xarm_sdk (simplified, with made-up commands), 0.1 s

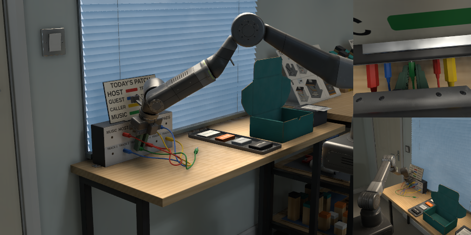R 702 433 49, 38 3 -92, 7 -100 0, 14. Base. Camera -648 1480 552, 72 -65 -23, -67 -74 -1
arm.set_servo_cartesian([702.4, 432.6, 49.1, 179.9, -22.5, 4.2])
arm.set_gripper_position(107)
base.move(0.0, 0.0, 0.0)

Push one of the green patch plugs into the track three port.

arm.set_servo_cartesian([714.8, 433.8, 52.4, 180.1, -24.2, 4.1])
arm.set_gripper_position(0)
